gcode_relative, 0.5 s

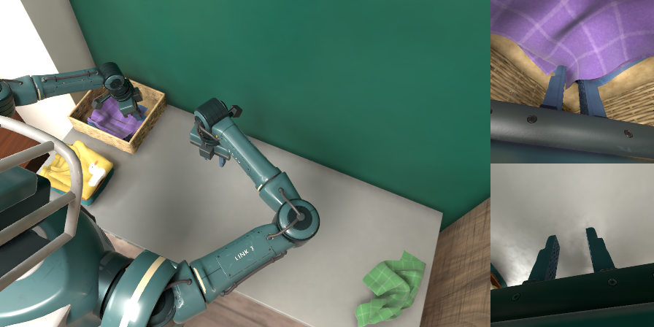R 461 -155 968, 3 0 -100, -7 -100 0, 36. L 592 191 806, 14 -12 -98, 78 63 3, 19. Base. Camera -15 -396 1911, 46 15 -88, 39 -92 5

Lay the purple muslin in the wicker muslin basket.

T2 G91 G1 X2.0 Y1.9 Z13.5 A-0.3 B-0.4 C-0.8 S26.1
